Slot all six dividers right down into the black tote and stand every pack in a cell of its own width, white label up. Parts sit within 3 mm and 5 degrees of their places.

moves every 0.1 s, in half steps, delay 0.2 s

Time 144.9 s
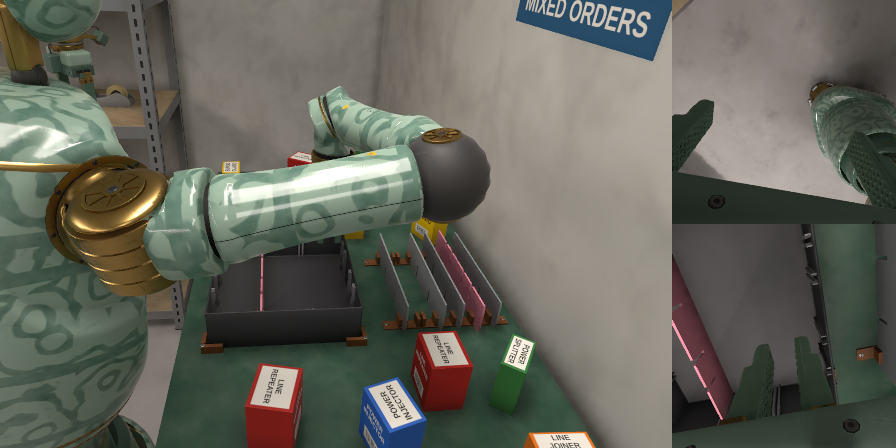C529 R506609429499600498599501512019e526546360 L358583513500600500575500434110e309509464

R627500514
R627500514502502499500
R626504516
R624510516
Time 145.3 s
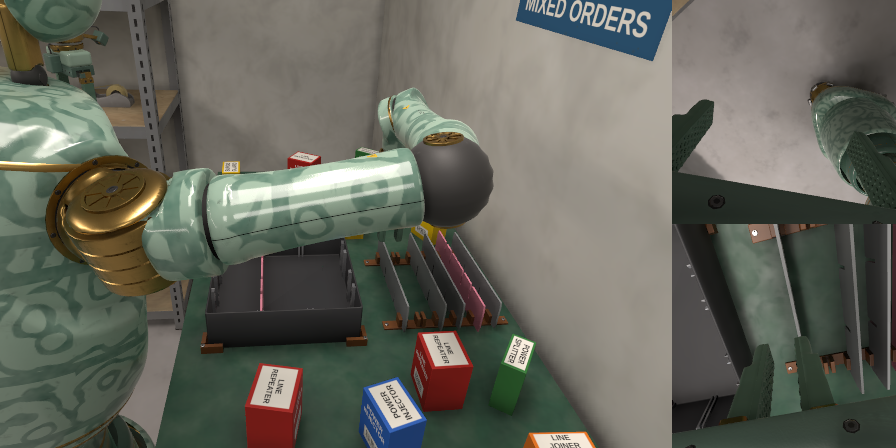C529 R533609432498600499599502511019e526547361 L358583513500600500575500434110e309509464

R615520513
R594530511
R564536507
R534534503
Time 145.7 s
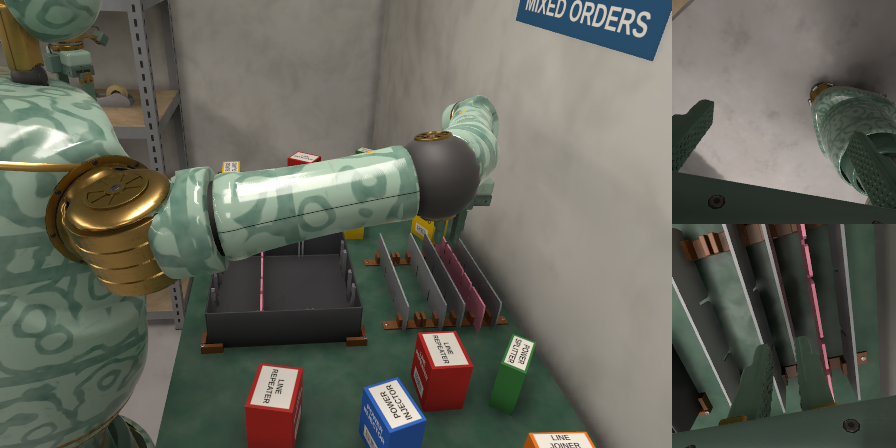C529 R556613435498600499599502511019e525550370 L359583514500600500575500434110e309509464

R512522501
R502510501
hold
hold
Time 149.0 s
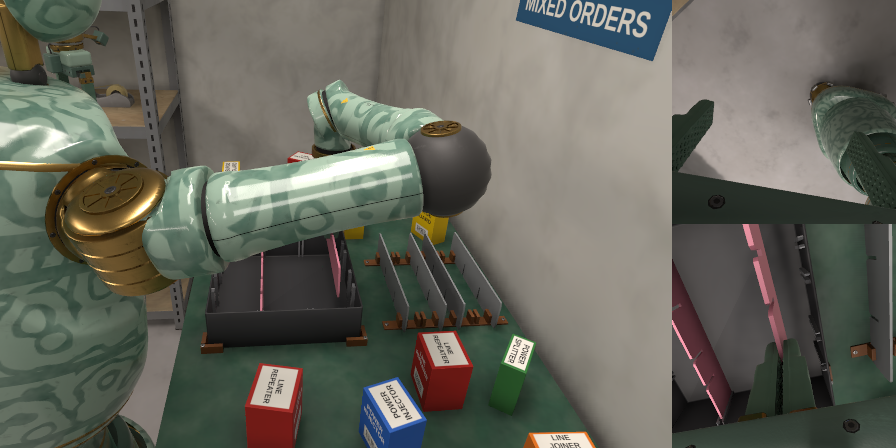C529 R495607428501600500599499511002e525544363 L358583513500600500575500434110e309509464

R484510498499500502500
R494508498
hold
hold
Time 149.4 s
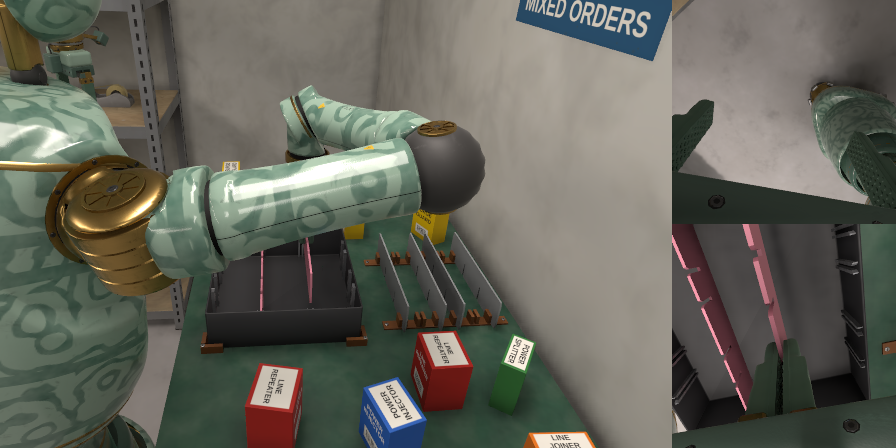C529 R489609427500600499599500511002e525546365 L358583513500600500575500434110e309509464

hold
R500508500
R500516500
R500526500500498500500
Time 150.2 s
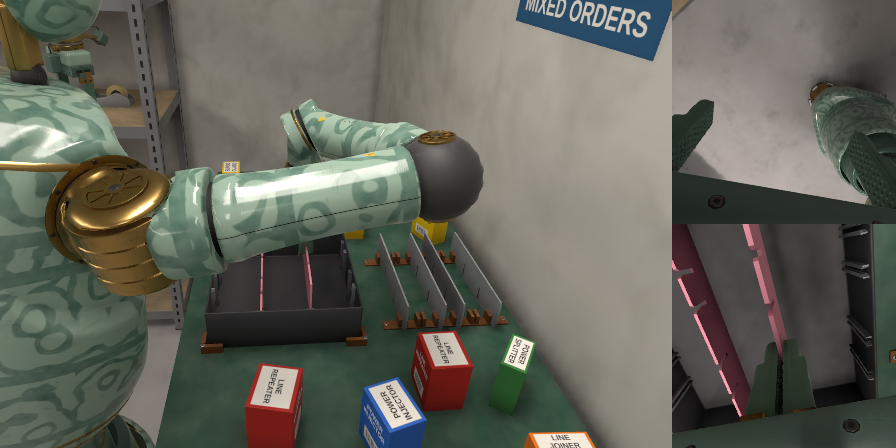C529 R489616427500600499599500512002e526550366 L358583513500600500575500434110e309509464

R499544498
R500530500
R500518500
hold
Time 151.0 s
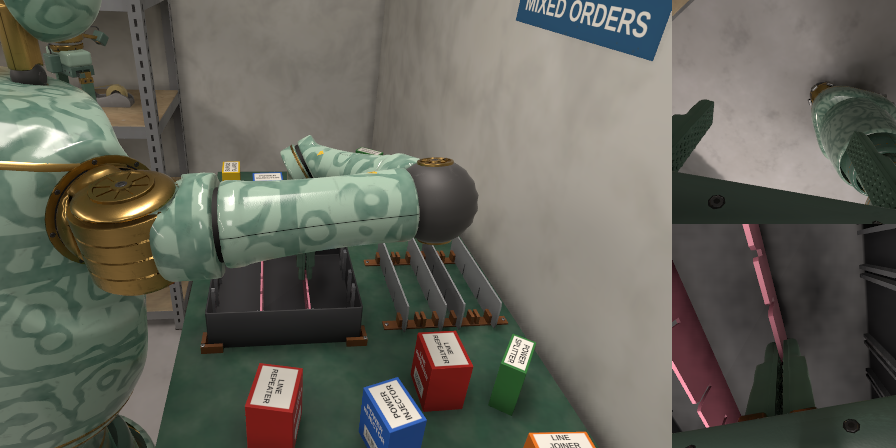C529 R489628427500600499599500512002e526556367 L358583513500600500575500434110e309509464

hold
hold
R498498499
R498484499
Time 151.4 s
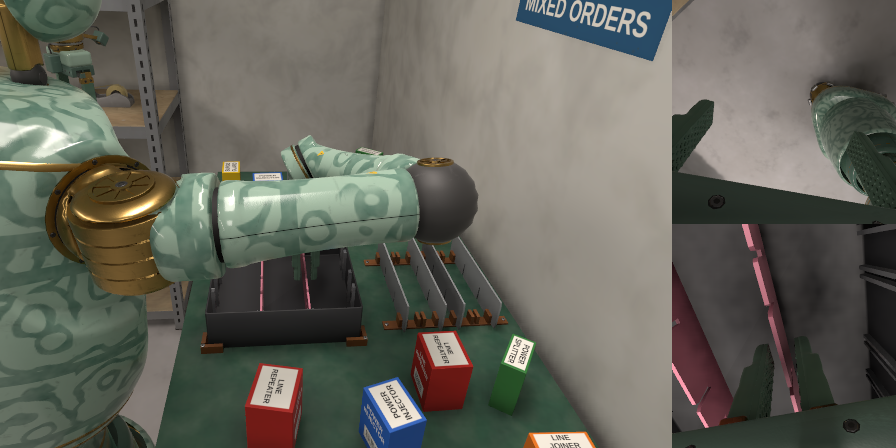C529 R489628427500600499599500512019e526556367 L358583513500600500575500434110e309509464

R500466500
R506438500
R516416500
R548424505
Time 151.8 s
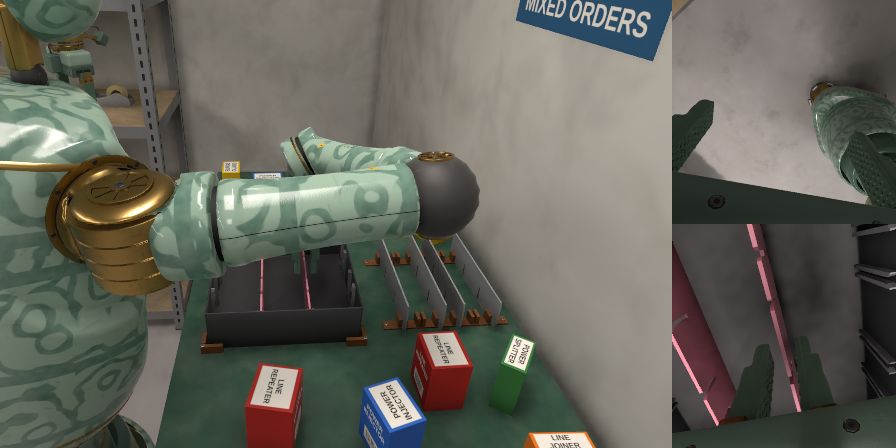C529 R489621427500600499599500512019e526552366 L359583514500600500575500434110e309509464

R585448509
R607476511
R613492512500502500500e500488479
R611500512e500496494
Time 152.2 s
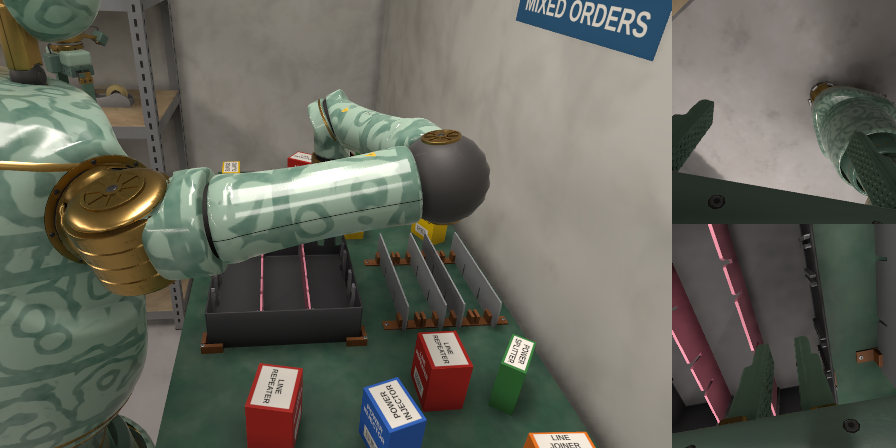C529 R505609429499600499599501512019e526546360 L358583513500600500575500434110e309509464

R606502513e501502498
R578524509
R546542504
R518542501
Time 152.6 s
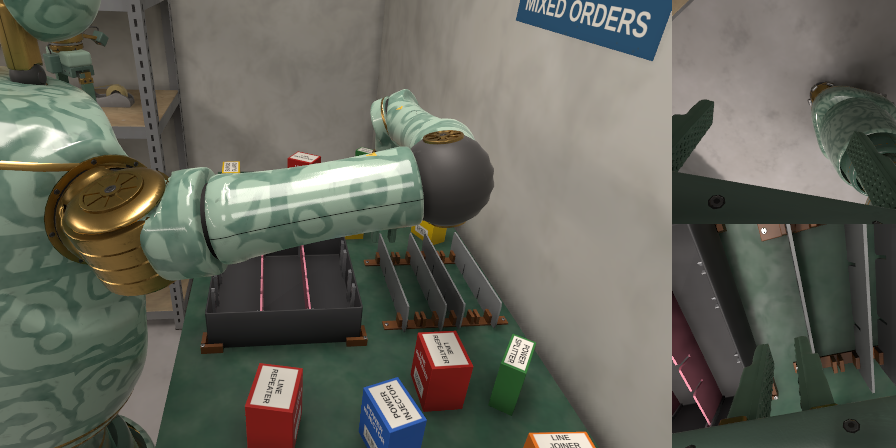C529 R527611431499600499599501511019e526547360 L359583514500600500575500434110e309509464

R504530501
R500516500
hold
hold
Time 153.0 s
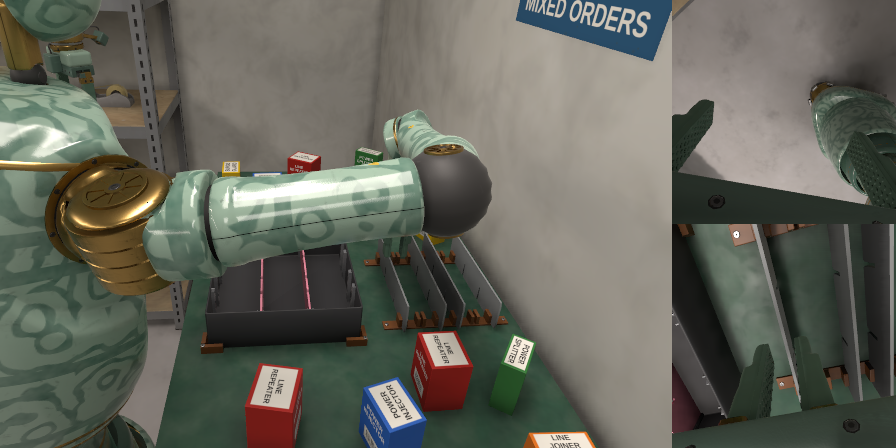C529 R529618431499600499599501511019e527550361 L358583514500600500575500434110e309509464

hold
R498512499
R498524499
R498538499
R500542500
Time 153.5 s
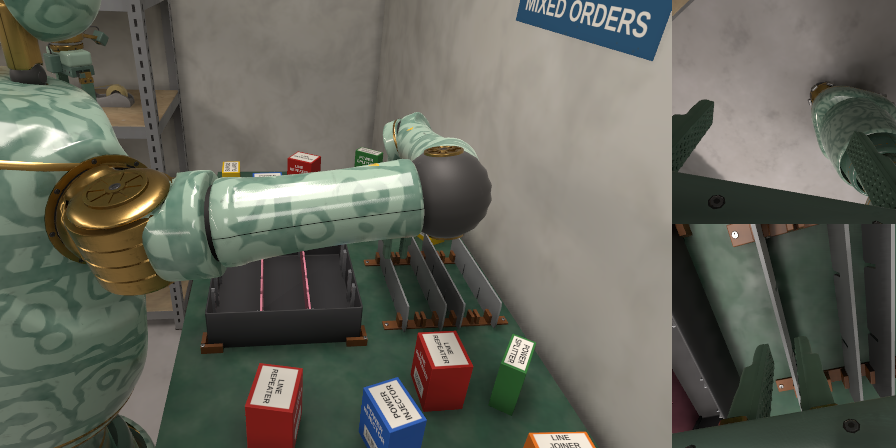C529 R529620431500600499599500511019e527551361 L358583513500600500575500434110e309509464

R501536498
R500522500500500500481
hold
hold
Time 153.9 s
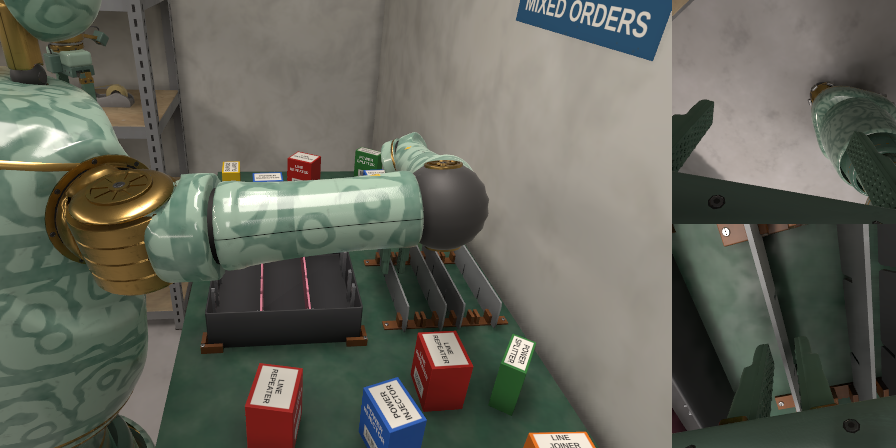C529 R529627431500600499599501511019e527555362 L359583514500600500575500434110e309509464

hold
R501496498
R501480498
R498458499
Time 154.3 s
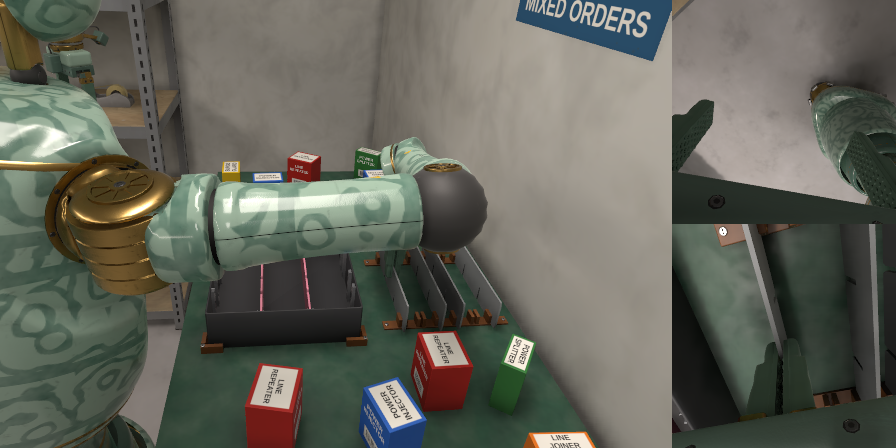C529 R529628431500600499599501511002e527555362 L358583513500600500575500434110e309509464

R498422499
R494398500500506500500
R461414508500532500500
R425448517500562500500
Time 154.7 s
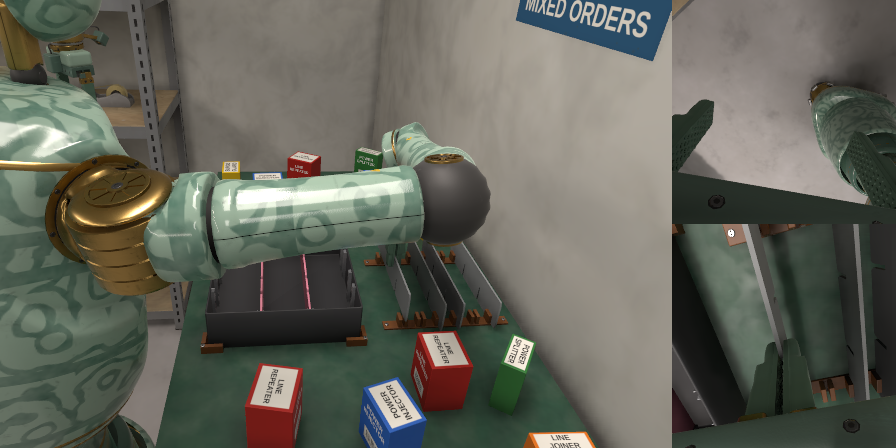C529 R529616432500600499599500511002e527548360 L359583514500600500575500434110e309509464

R407476522500580500500
R400492524499586502500
R400500522499588502500
R400500522500590500500
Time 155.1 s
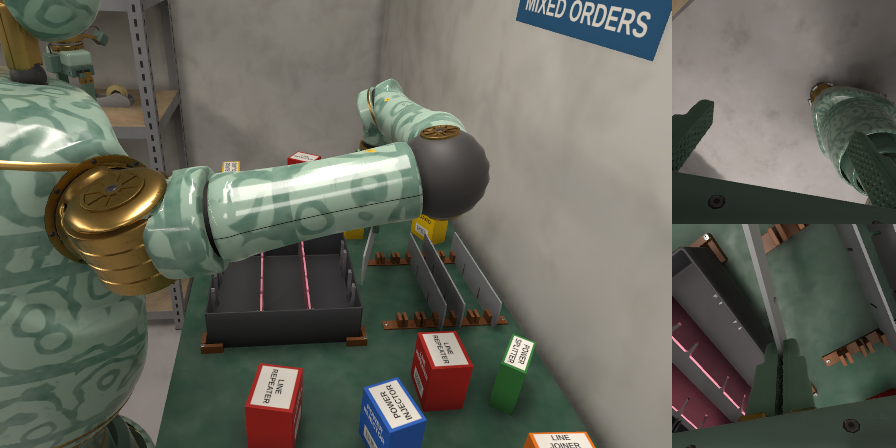C529 R513606435500600500594499465002e525546366 L358583514500600500575500434110e309509464

R400502522500588500500e486506558
R402502523499584502500
R412504519501576502500
R429506516502564501500
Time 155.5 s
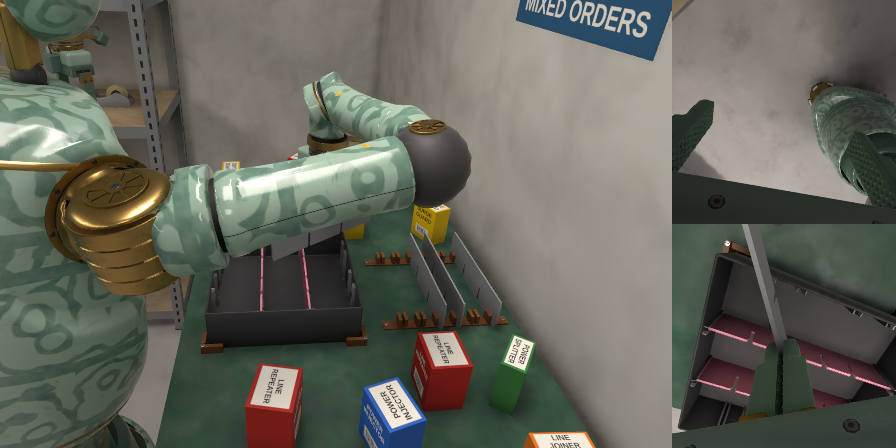C529 R492606441501600499553499415002e523548378 L359583513500600500575500434110e309509464

R451510511500544500500
R471512507499526502500
R487510501
R496506499
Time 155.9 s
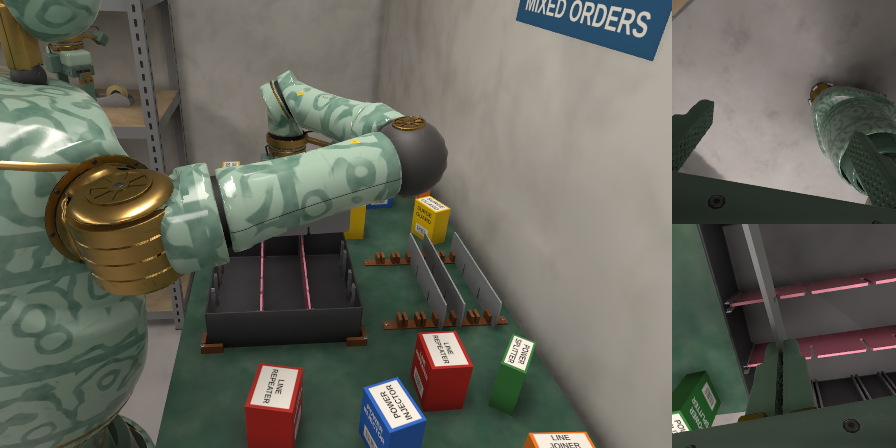C529 R478608444500600499515499401002e520551386 L358583514500600500575500434110e309509464

R500504500
hold
hold
hold
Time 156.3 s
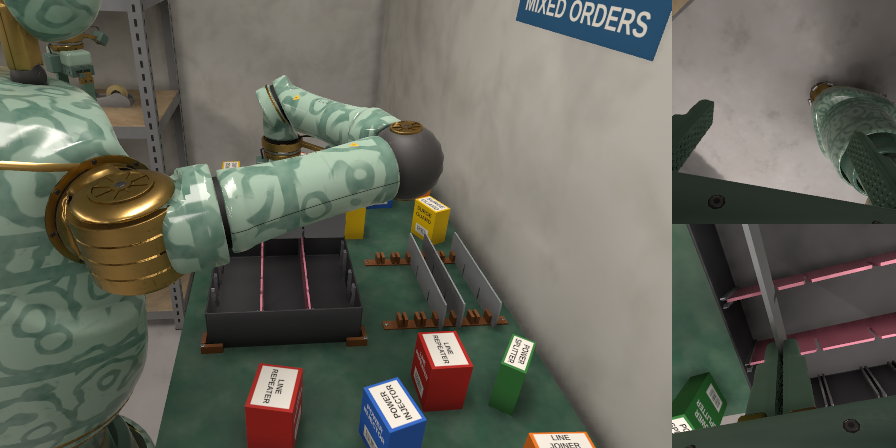C529 R477609444499600499512499401002e520552386 L358583513500600500575500434110e309509464

R499506498
R498516499
R500526500
R500534500
R501544498
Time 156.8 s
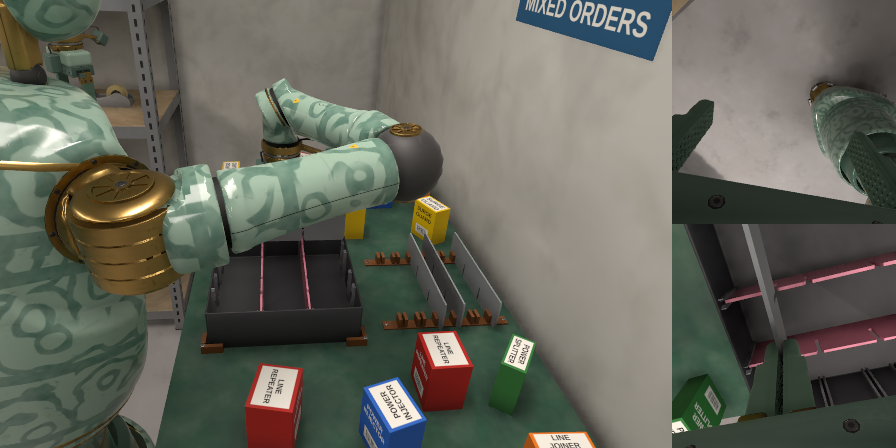C529 R477612444500600499512499401002e520554386 L358583513500600500575500434110e309509464

R500552500
R498550499
R498542499
R501530498
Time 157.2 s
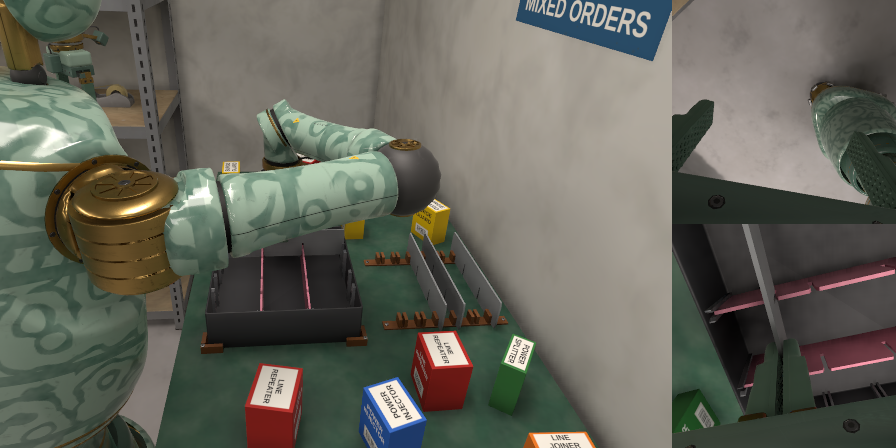C529 R477622444499600499512499401002e520561387 L358583513500600500575500434110e309509464

R501518498
R501508498
hold
hold
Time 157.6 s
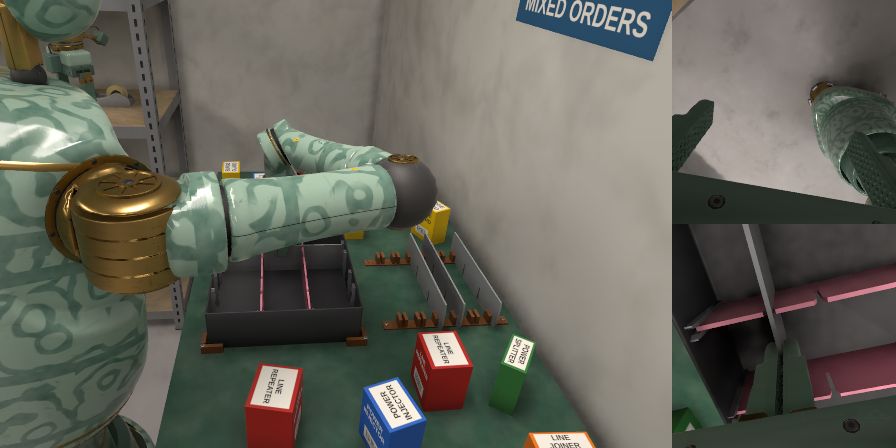C529 R477628444500600499512499401002e520563387 L358583514500600500575500434110e309509464

hold
R500500500500502500517
hold
hold
hold
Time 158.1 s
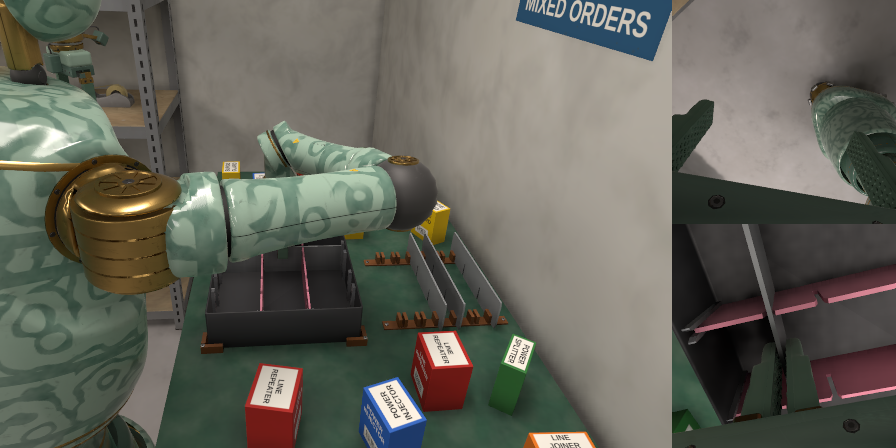C529 R477628444499600499511499401019e520564387 L358583513500600500575500434110e309509464

R498496499
R498480499
R501458498
R505426497500496500500
R516406496500490500500
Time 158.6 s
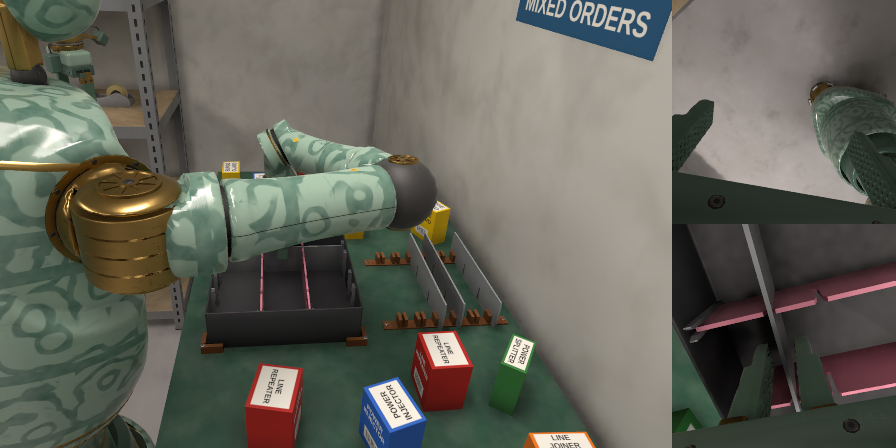C529 R477625444500600499511499401019e520561386 L359583514500600500575500434110e309509464

R554426492500466500500
R597462487500442500500
R620488485500430500500
R625496484501426498500
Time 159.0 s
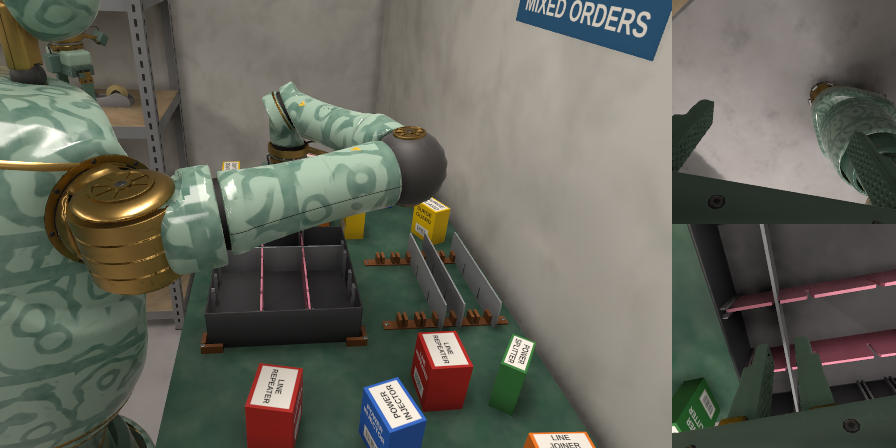C529 R485610443500600499529500404019e523551379 L358583514500600500575499434110e309509464

R625498483501424498500
R625498483501426498500
R623500484501426498500
R625502484501424498500
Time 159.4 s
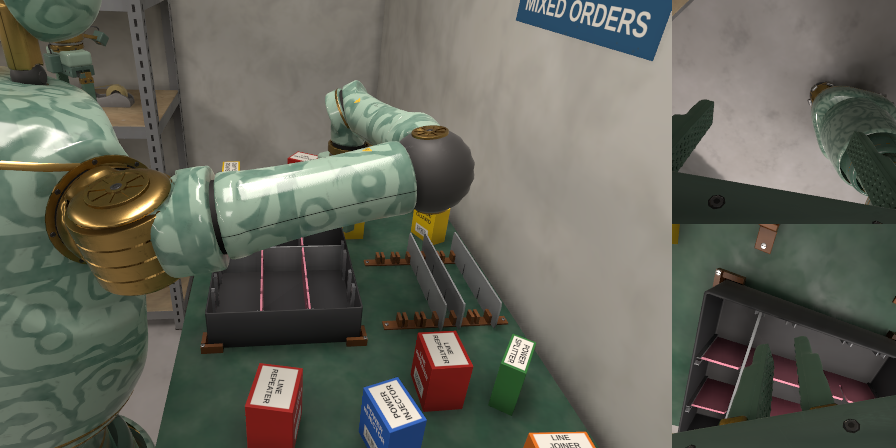C529 R512609440499600500574500433019e525548368 L358583513500600500575499434110e309509464

R623506484501426498500
R618512485501430498500
R601524486499438498500
R577534490499452498500
